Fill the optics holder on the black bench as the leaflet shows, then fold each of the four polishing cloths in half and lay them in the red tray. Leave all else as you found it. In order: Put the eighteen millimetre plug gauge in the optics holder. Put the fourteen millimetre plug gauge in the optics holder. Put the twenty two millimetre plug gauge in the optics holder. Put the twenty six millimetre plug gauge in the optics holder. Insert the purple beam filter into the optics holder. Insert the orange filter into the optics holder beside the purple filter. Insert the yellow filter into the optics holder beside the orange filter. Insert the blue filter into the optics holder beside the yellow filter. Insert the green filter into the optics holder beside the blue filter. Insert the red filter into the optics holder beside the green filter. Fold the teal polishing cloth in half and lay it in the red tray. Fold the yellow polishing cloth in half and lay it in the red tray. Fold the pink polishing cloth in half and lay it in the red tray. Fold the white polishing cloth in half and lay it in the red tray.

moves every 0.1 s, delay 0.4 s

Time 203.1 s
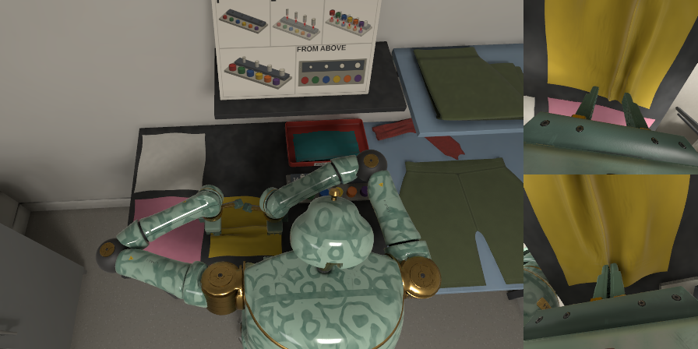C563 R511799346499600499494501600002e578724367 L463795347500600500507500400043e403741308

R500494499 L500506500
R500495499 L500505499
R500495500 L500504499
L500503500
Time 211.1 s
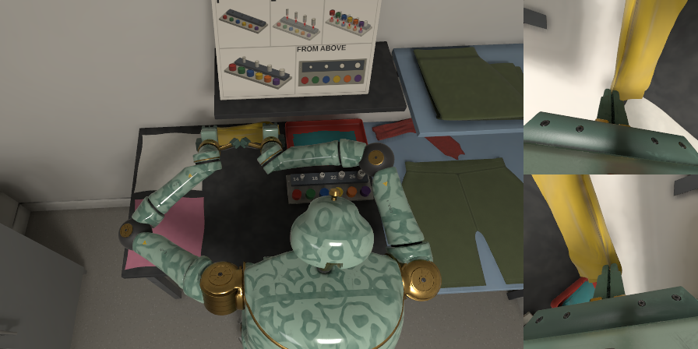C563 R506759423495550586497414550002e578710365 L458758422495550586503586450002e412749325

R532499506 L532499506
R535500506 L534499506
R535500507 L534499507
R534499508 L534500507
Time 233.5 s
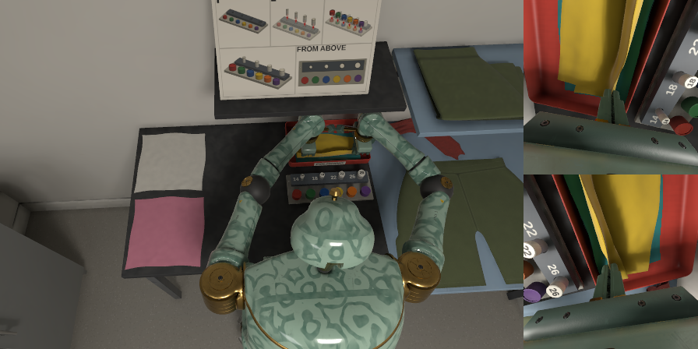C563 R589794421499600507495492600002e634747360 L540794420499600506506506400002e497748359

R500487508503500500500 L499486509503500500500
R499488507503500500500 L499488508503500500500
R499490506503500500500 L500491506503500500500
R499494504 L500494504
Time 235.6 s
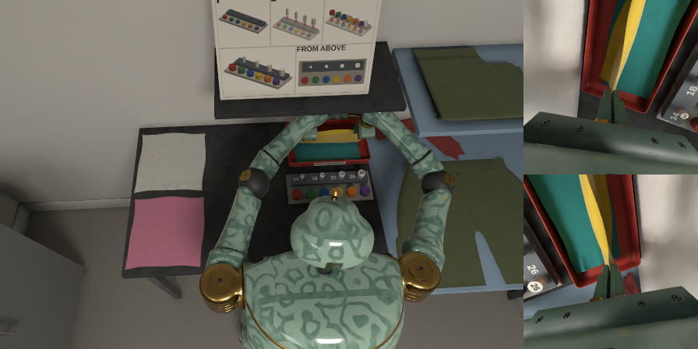C563 R588777434498595532495468595002e633742361 L539776433498595532505532406002e495740361

R500487507511500500500 L499488508511500500500
R499490505509500500500 L500491505508500500500
R499494503506500500500 L500494503506500500500
R500497501 L500496501
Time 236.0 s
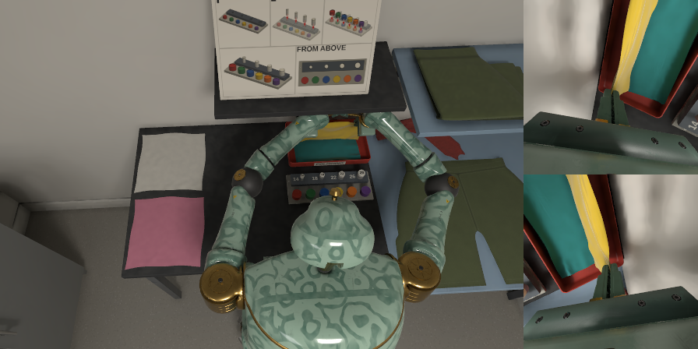C563 R588772438497588547495453588002e636743360 L539771437497588547505547412002e490741362

hold
L500499499
hold
hold
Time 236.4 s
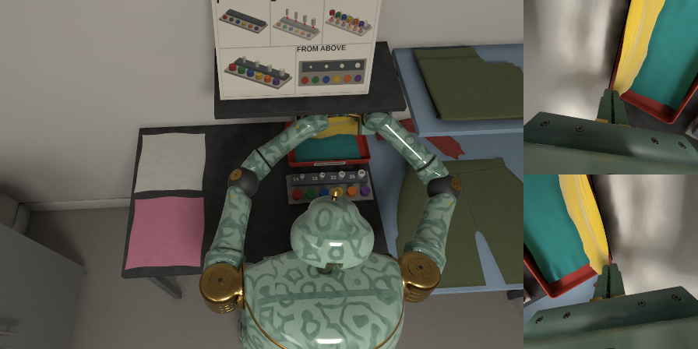C563 R587768441497580560496440580002e638744358 L539767440497580560504560420002e488742362

hold
hold
hold
hold
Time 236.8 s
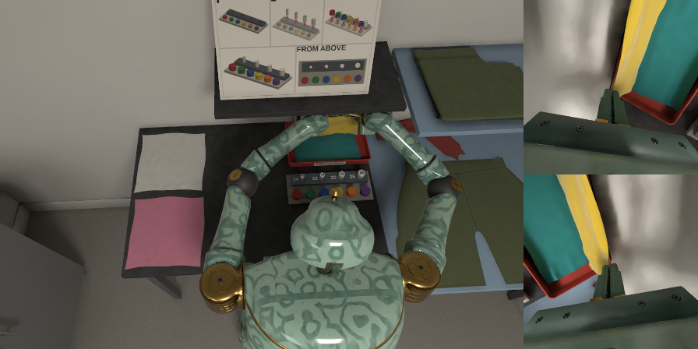C563 R588767441497580560496440580002e638744358 L539767440497580560504560420002e487742362

hold
hold
hold
hold
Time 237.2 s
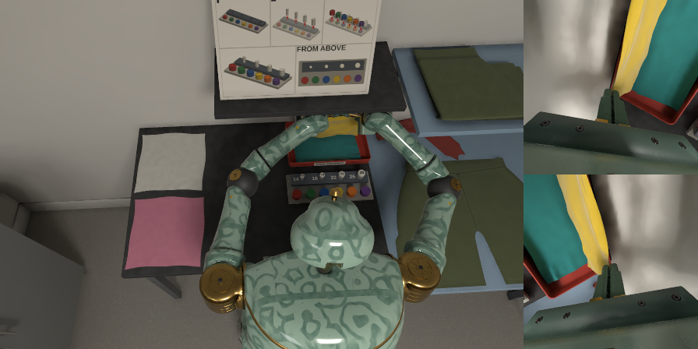C563 R588767441497580560496440580002e638744358 L539767440497580560504560420002e487742362

hold
hold
hold
hold
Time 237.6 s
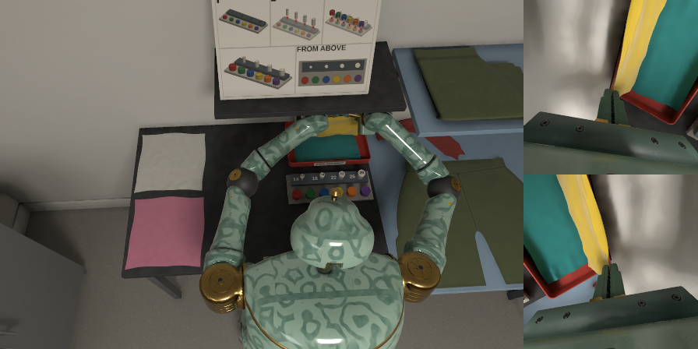C563 R588767441497580560496440580002e638744358 L539767440497580560504560420002e487742362

hold
R500498502502500500500 L500498502502500500500
R500496505504500500500 L499496505504500501500
R499495509507500501500 L499495509506500501500
R499495512509500501500 L499495512508500500500
R499496513509499500500 L499497513509500500500
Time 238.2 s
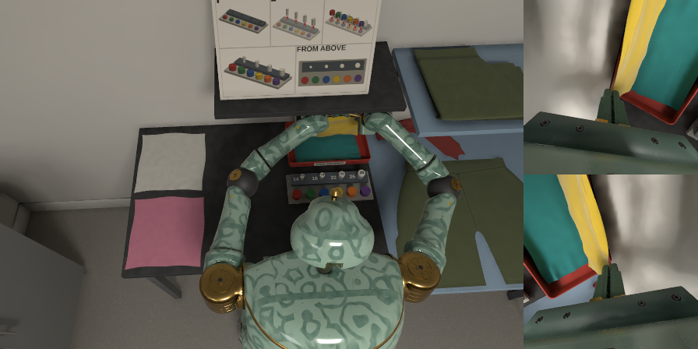C563 R588767441497580560496440580002e638744358 L539767440497580560504560420002e487742362

R499497514509499500500 L499498514509500500500
R499498513508500500500 L499498513509500500500
R500499511507500500500 L500499511507500500500
R499499508505500500500 L499500508505500500500
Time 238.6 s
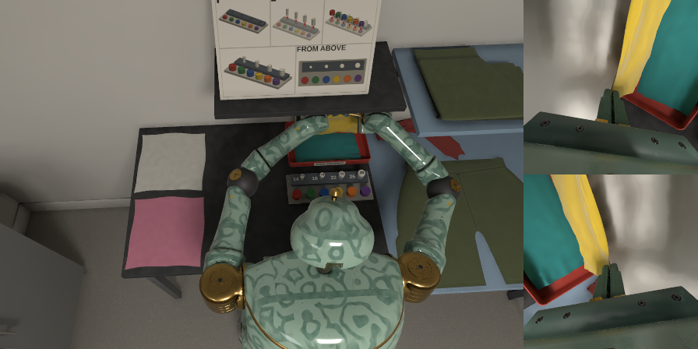C563 R587766444496576565496435576002e638745358 L539765443496576565504565424002e487741362

R499500505504500501500 L500500505503500500500
L499500502502500500500
hold
L500499499
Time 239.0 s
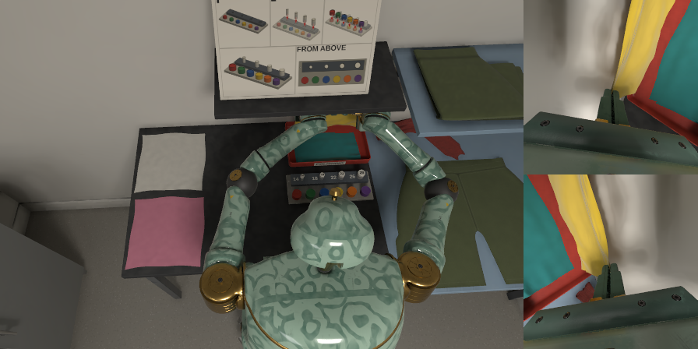C563 R587766451496567574496425567002e637748358 L538765449496567574504575433002e487742362

R500499500
hold
hold
hold
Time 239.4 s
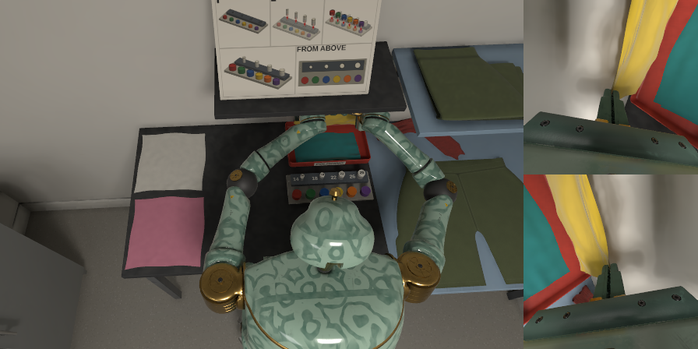C563 R587766452495564577496423564002e637749358 L538765451496564576504577436002e487743362

hold
R500499499
hold
hold
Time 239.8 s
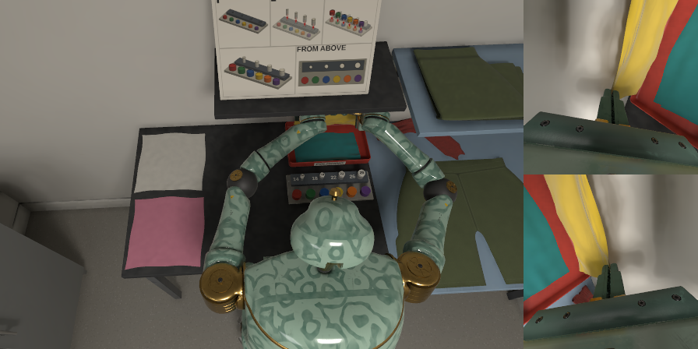C563 R587766452495564577496423564002e637749358 L538765451496564576504576436002e487743362

R500502498499500500500 L500502498
R500505497498500499500 L500505497499500500500
R500509495497500499500 L500508495497500500500
R500511493497501500500 L501510493496500500500
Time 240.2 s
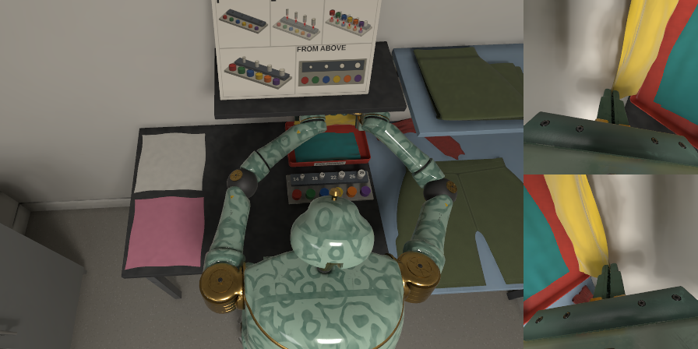C563 R587766452495564577496423564002e637748358 L538765451496564576504576436002e487743362

R501512491496501500500 L501512491496500500500
R501512490495500500500 L501513490496499500500
R500512489495500500500 L500512489495500500500
R500513488495500499500 L501512488495500500500
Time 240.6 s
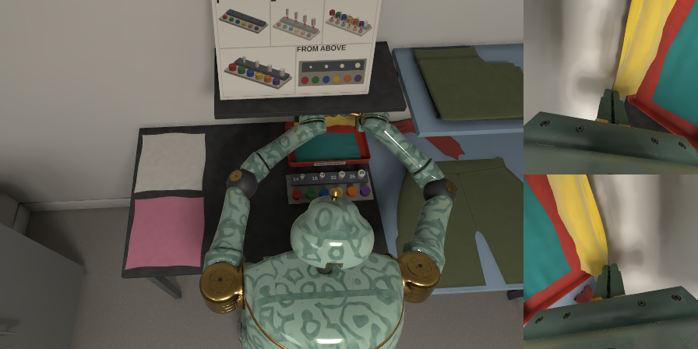C563 R587767452496566575496424565002e637749358 L538767450496565576504576435002e487744362

R501512488494500499500 L500511488495500500500
R501511488494500500500 L501512487494500500500
R501511487494500500500 L500511487494500500500
R500511487494500500500 L501511487494500499500
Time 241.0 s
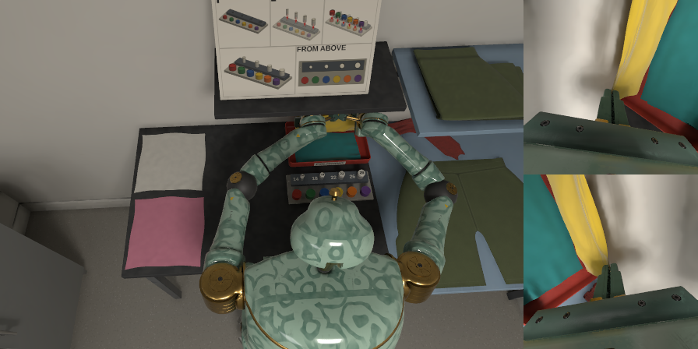C563 R587774448496571571496429571002e638750357 L539773446496571571504571430002e486746362

R500511487494500500500 L500511487494500499500
R501512487494500499500 L500512487493500500500e498502500
R501513487492500499500 L500511487492500500500
R501512487491500500500 L501511487492500500500
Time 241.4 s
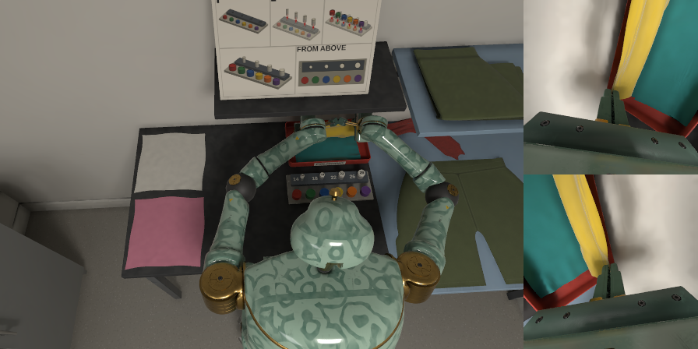C563 R588779443497576564496435576002e639751356 L539778441496576565504565424002e486749361

R500511487491500500500 L501512487491500499500
R501512487491500499500 L501512487491500500500
R500512487491500499500 L500512487491500500500
R500512486491500500500 L500512487490500500500
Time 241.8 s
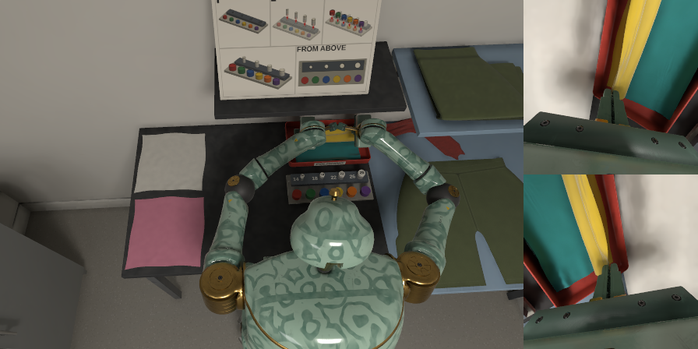C563 R588784437497582557495443582002e640752355 L539783436496582557504557418002e485751361

R500512486489500500500 L500512486489500499500
R501512486488500499500 L501511486488500499500
R501511486487500499500 L501511486487500499500
R501511485487500499500 L501511485487500500500
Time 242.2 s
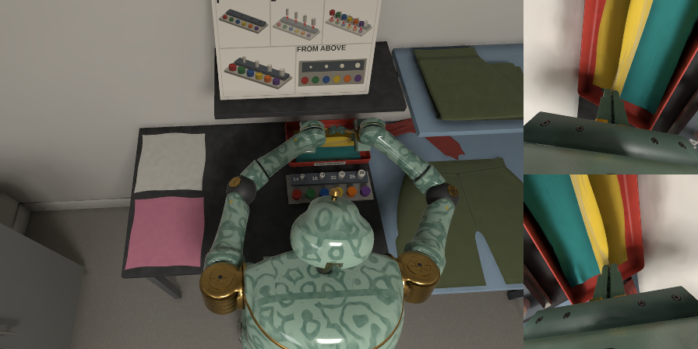C563 R588789432498589546495454589002e639752356 L540788431497589546505547412002e486752360

R501510486487500500500 L501510486488500500500
R500508488488500500500 L501508488488500499500
R500505491491500499500 L500505491491500499500
R500503493494500499500 L500502494494500500500
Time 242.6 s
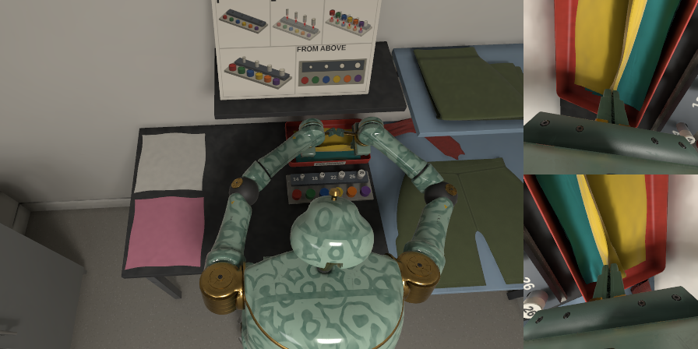C563 R588794427498594533495467594002e638752357 L540793426498594533505533406002e488753360

R500501496497500500500 L500501496
L500500498499500500500
hold
hold
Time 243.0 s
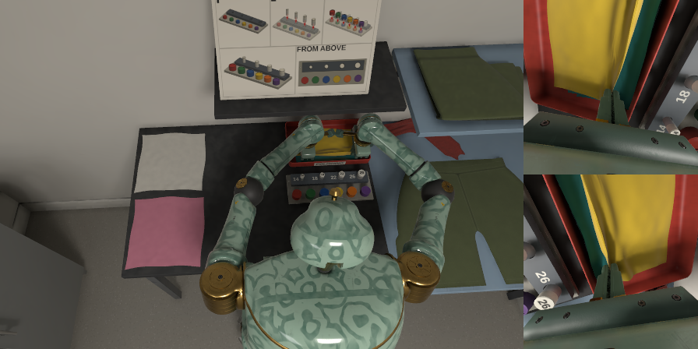C563 R589798422499599514494485599002e636751358 L540797420499599515506515401002e492752360

hold
R500497502503500500500 L500497502502500500500
R500494505506500500500 L499495505505500500500
R500491509509500500500 L499491509509500500500
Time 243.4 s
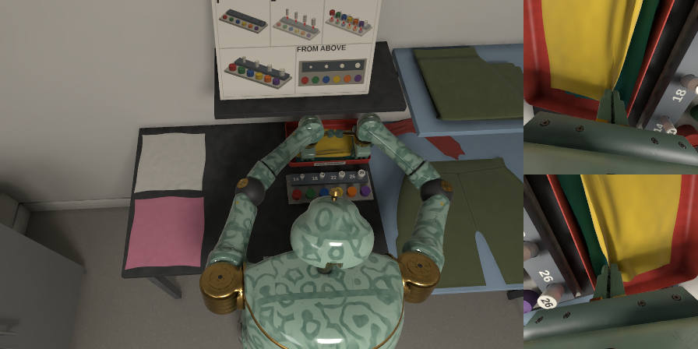C563 R589799421499599512494488599002e635751359 L540798419499599512506512401002e493752359

R499488512512500501500 L499489513512500500500
R499486514513500501500 L499486515514500501500
R499484516514500501500 L499484516514500501500
R499483517514500501500e505497497 L499483517514500500500
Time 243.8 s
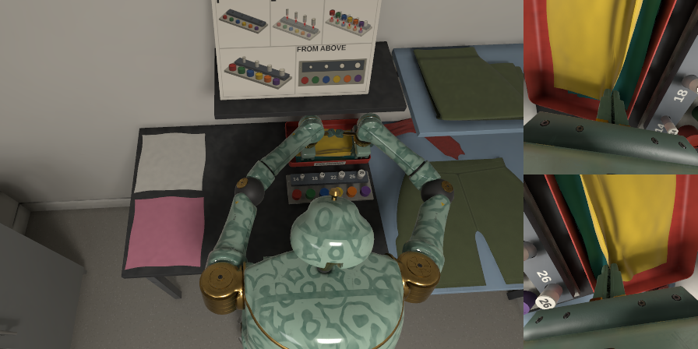C563 R589798422499599516494484599002e636751358 L540797421499599515506515401002e492752360

R499482517513500500500 L499483517513500500500
R499482516513500500500 L499483517513500501500
R498484516512500501500 L499484516512500501500
R499484516512500501500 L499483516512500500500
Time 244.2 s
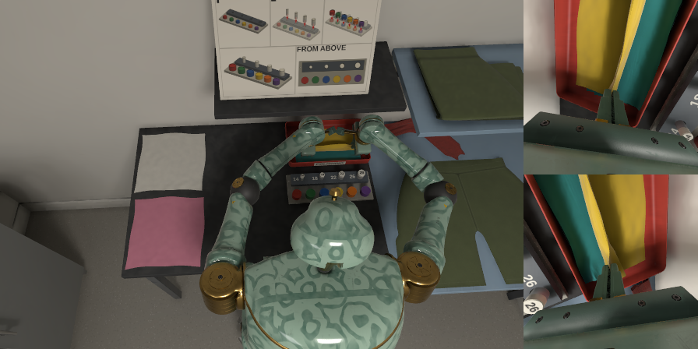C563 R588792428498594533495467594002e638751357 L540791427498594533505533406002e488752360

R499483516511500501500 L499482516512500500500
R499482515511500500500 L499482515511500501500
R499482515510500500500 L499483514510500501500
R499483513509500500500 L499484512509500500500
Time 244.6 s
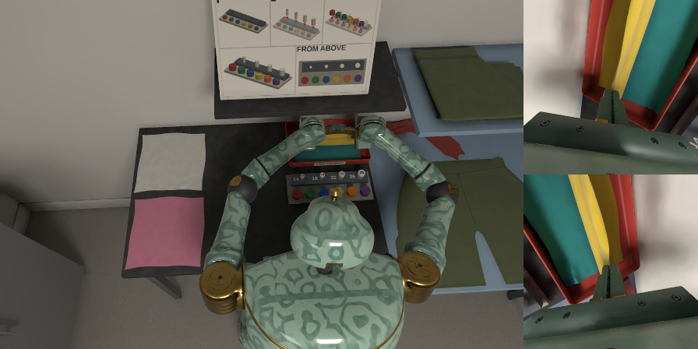C563 R588786434498588548495452588002e639750356 L539786433497588548505548412002e487750361

R499484511508500501500 L499485511508500500500
R499488507506500501500 L500488508506500500500
R500492504504500500500 L500492505504500500500
R500496502
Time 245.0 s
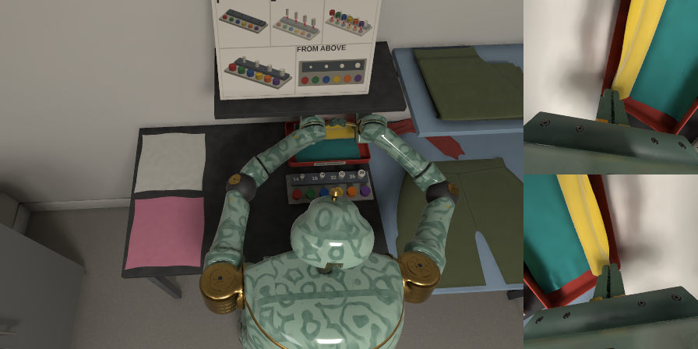C563 R587779442497578562495438578002e639750357 L539778441496578562504563422002e486748361

R500498500501500500500
L500499499
hold
hold
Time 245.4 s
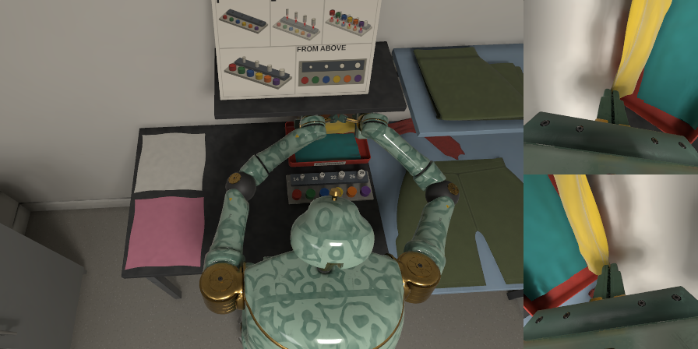C563 R587774445496573568496432573002e638750357 L539773444496573569504569428002e486747362

hold
hold
hold
hold
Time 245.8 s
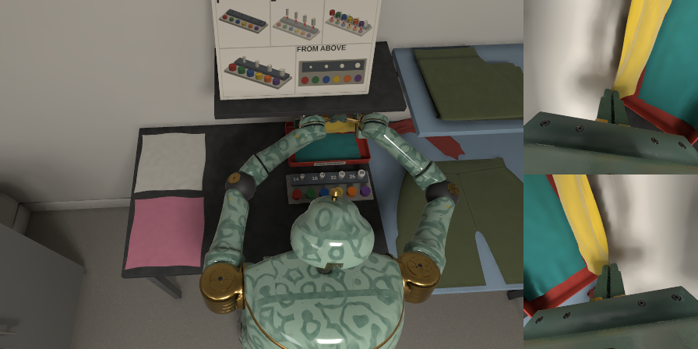C563 R587773446496572569496431572002e638750357 L539773445496572569504569428002e486747362

R500501502 L500501502
R499504504 L500504503
R499509502499499500500 L500508502499500500500
R500512499497499500500 L500512498497500500500
R501513494495500500500 L501513493494500500500
R500513490493500500500 L501513490493500500500
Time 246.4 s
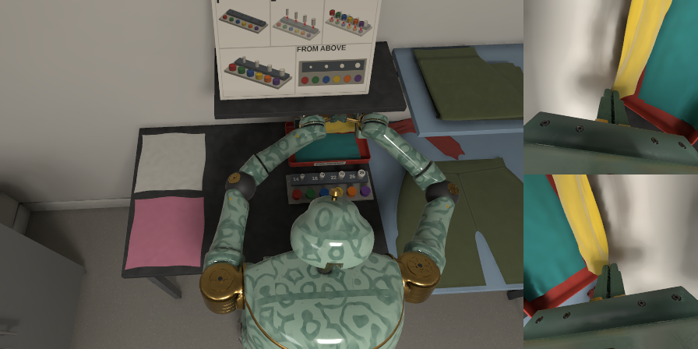C563 R587774446496572569496431572002e638750357 L539773445496572569504569428002e486747362

R500512487492500500500 L500512487492500500500
R501512486492500499500 L500511485492500500500
R501512485492500499500 L500512485491500499500
R501512485491500499500 L501512485491500499500
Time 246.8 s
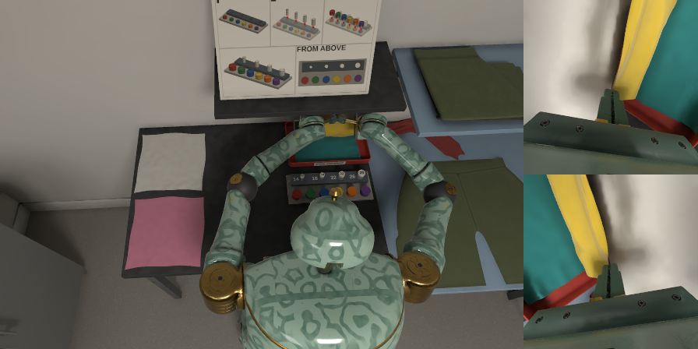C563 R587779446496575566496434575002e638751357 L539778445496575566504566425002e487748361

R501512485491500500500 L501512486491500500500
R501512485491500500500 L501511485491500500500e501500500
R501512485491500499500 L500511485491500500500
R500511485491500499500 L500511485491500500500
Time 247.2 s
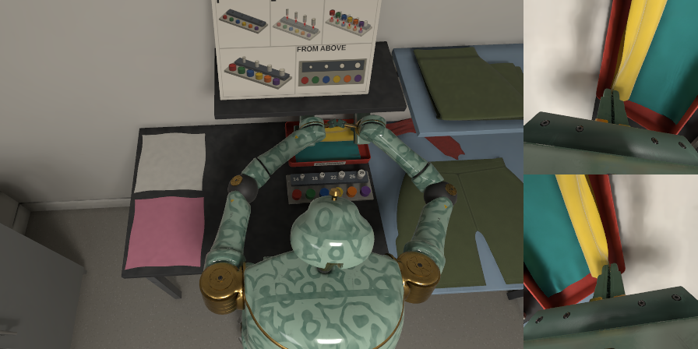C563 R587784441497582557495443582002e638751357 L539783439497582557505557418002e487750361

R500511485490500499500 L501512485489500499500
R501511484488500500500 L501512484488500499500
R501511484488500500500 L500511484488500500500
R501511484488500499500 L501510484488500500500
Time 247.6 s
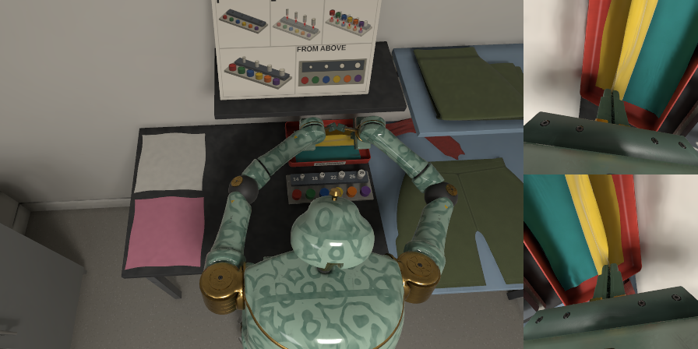C563 R588789435497588548495452588002e638752356 L539788434497588547505547412002e488751360

R501510485487500499500 L501509486488500499500
R500508487487500499500 L500508487488500499500
R500506490490500500500 L500506490491500500500
R500504493494500500500 L500503493494500500500
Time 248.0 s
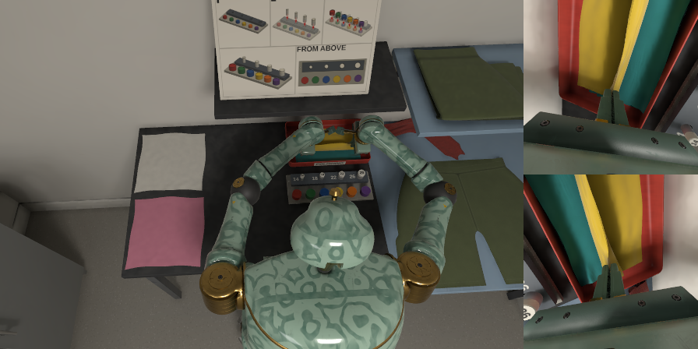C563 R588794428498595532494468595002e638751357 L540793427498595531505531405002e489752360

R501501496497500500500 L500501496497500500500
hold
hold
hold
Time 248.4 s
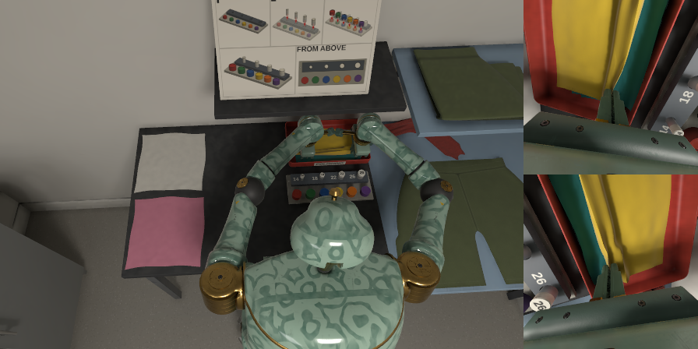C563 R588798423499599515494485599002e635750359 L540797422499599515506515401002e493751359

hold
R499498499500501499511 L500498499499500500511
R499496498499501499500 L501497498
R500493496498500500500 L501494496498500499500
R500491494498500500500 L500491495
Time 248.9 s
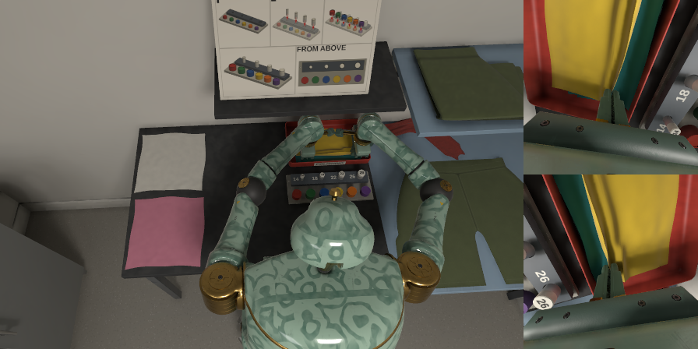C563 R589799422499599512494488599002e635750359 L540798421499599512505512401002e494751359

R500490494498500500500 L499490495498500500500
R500490495 L500490495
R501489496 L501489496
R501489497 L500489497
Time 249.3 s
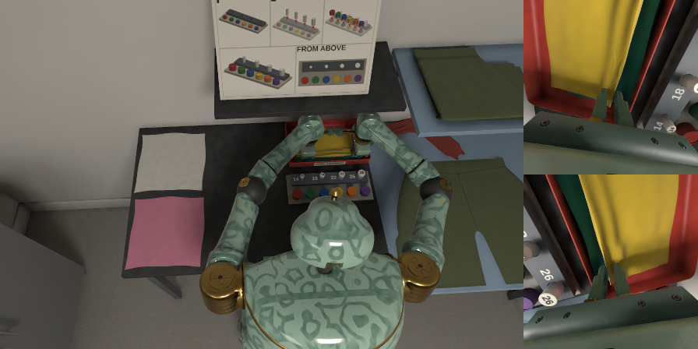C563 R588797421500599511494489599013e634749359 L540796420499599511506511401013e494750359

R500489497 L499489497
R500489498 L499489498
R500489498 L500489498
R500490498 L500491499
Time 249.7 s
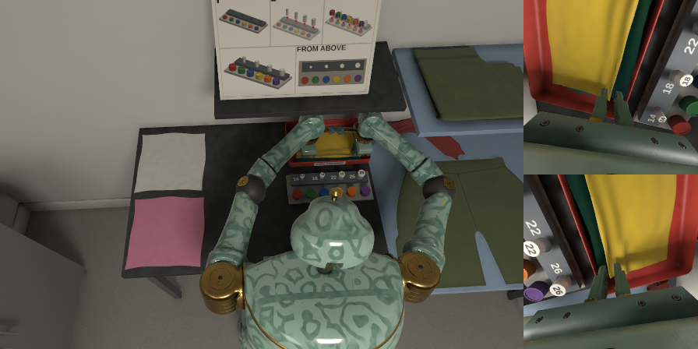C563 R589793419500600509494491599013e635747359 L540792418500600509506509401013e493749360

R500493499 L500493499
R499495500 L500495499
hold
hold
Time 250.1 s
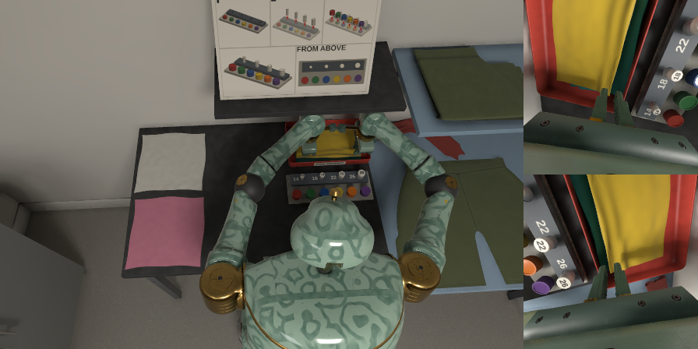C563 R589789419500600509494491599013e636744359 L540788418500600509506509401013e493747360

R500499499
hold
R499498498500500500504 L499498499500500500504
R496495494499500500500 L496494494499500500500
R491490488499500500510 L491489487499499500515
R482487478498500500500 L484486478498499500500
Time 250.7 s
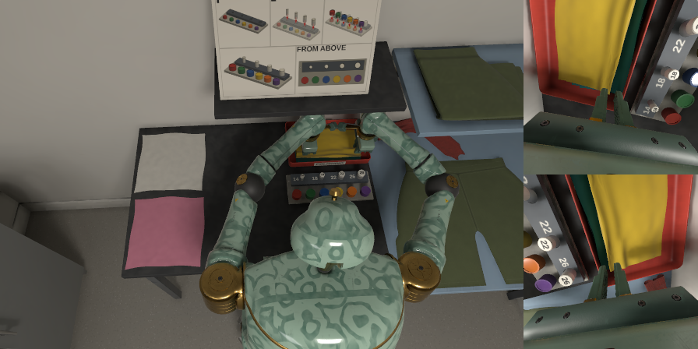C563 R589787419500600509494491599013e636743360 L540786418500600509506509401013e493747361

R475487470497500500513 L477487470497500500513
R470490465496500500500 L470490465496500500500
R467493463496500500503 L466494462496500500500
R463496463496500500500 L463497462495500500500
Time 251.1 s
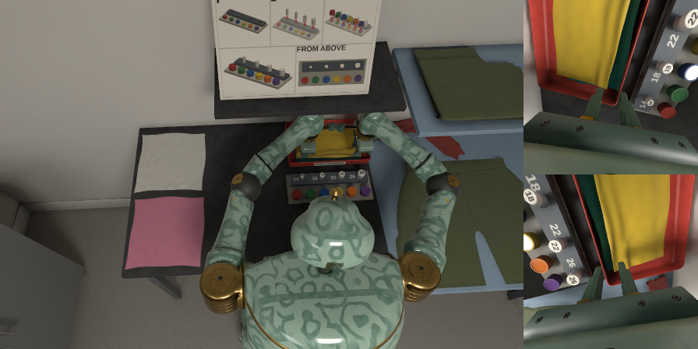C563 R586784415500600508494492600027e636742360 L538783414500600508506508401028e489747361

R461498465497500500500 L461499464
R463499470498500500500 L463500470496500500500
R466500476498500500500 L466500475497500501503
R474499483 L474500483
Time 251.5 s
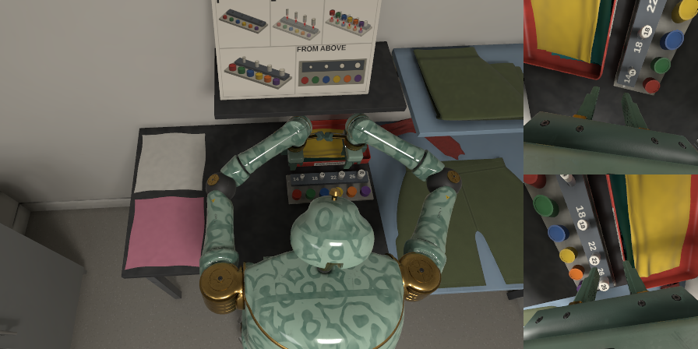C563 R575781403500600504494496600043e635737361 L528780402500600505507505400041e471748362

R483499489 L482499489
R492499495 L491499494
L497500498499501500500e498503499
L500500500e502504500
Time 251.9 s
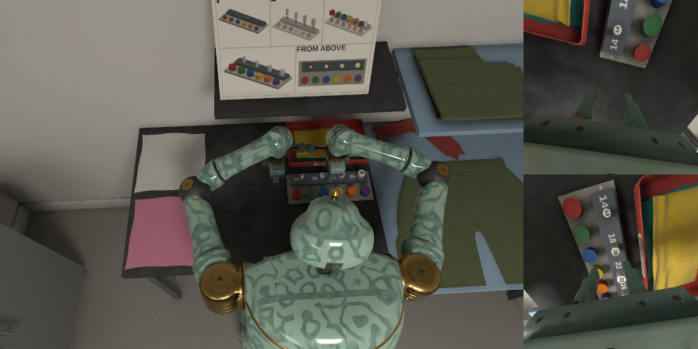C563 R559781390500600501494499600043e628734364 L511779389500600501507501400044e451746358

hold
L500499499
hold
hold
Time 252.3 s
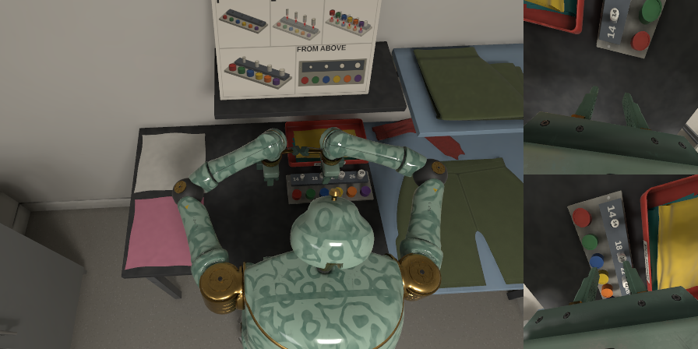C563 R555781388500600500494500600043e624733366 L508780387500600500506500400044e446746356

hold
hold
B499501500
B498506500
B497513500
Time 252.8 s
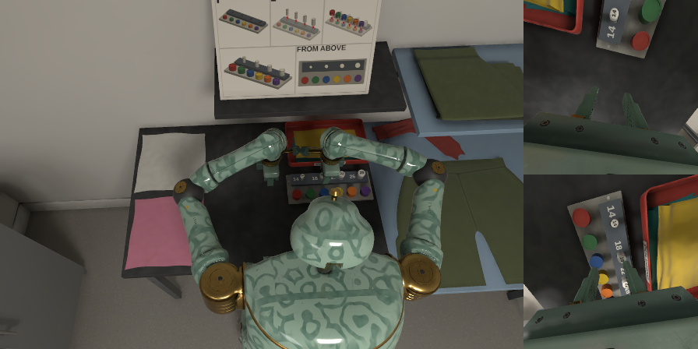C563 R556780388500600500494500600043e624733366 L508780387500600500506500400044e447747356

B495520500
B492526500
B490532500
R499499498 B489537500
B487543500
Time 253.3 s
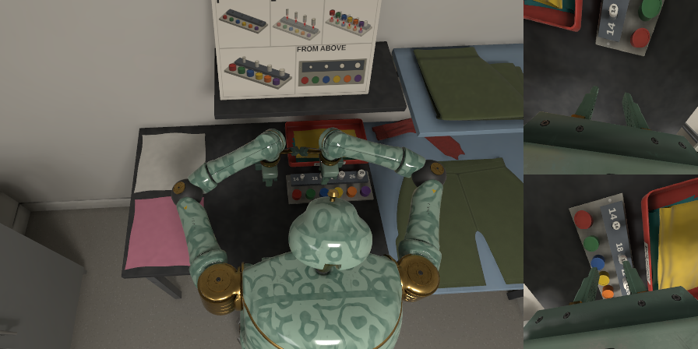C563 R553780387500600500494500600043e622733365 L506779386500600500506500400044e444747355

B486548500
B485551500
B483555500
B482558500
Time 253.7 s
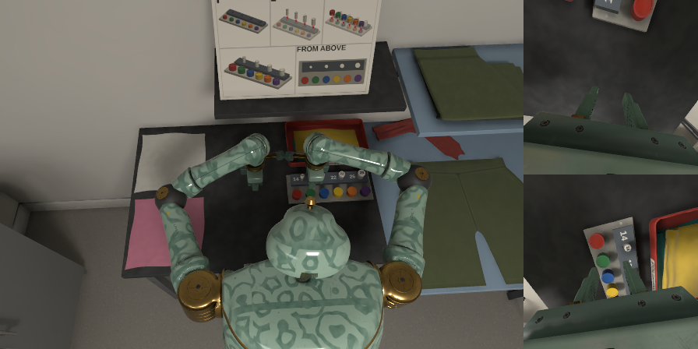C563 R541780382500600500494500600043e610733360 L493779382500600500506500400044e432747350

B482560500
B482561501
B481563501
B481562500
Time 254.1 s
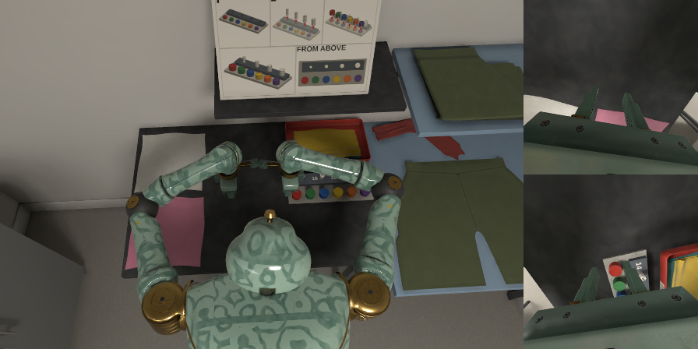C563 R523781376500600500494500600043e589733353 L475779375500600500506500400044e411747343

B482561500
B483559500
B483556500
B484553500
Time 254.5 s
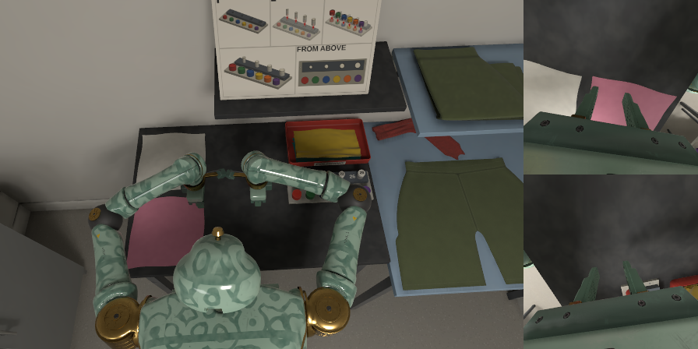C563 R494781366500600500494500600043e563733344 L447780365500600500506500400044e386747333

B485550500
B487546500
B488540500
B489535500
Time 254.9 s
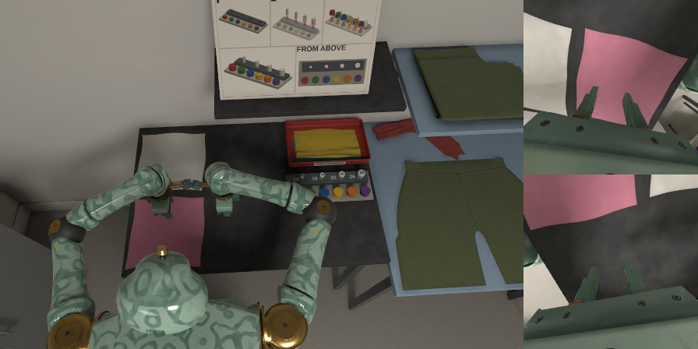C563 R470781357500600500494500600043e539733335 L422780356500600500506500400044e361747325

B491529500
B493523500
B496515500
B498509500
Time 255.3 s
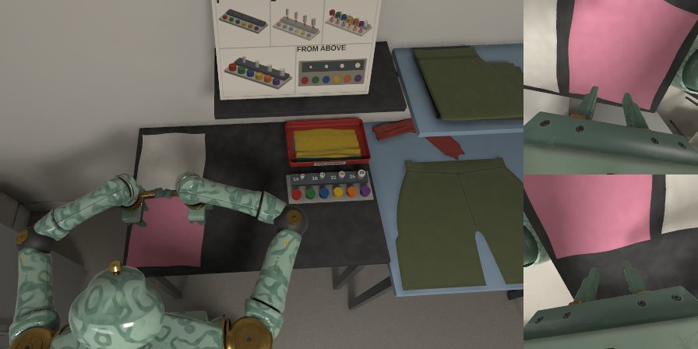C563 R452780350500600500494500600043e520733328 L405779350500600500506500400044e342747318

hold
hold
hold
R502503500 L501502500500500500497
